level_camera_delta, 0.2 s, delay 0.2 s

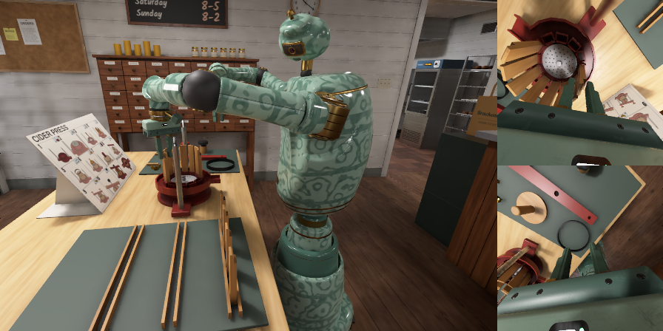R -142 212 1184, 0 100 -1, 60 1 80, 34. L -282 266 790, 0 100 0, -77 0 -63, 21. Base. Camera 442, 1 36 93, 100 -2 0

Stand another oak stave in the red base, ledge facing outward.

R500500500 L500491499500500500501 B500500500
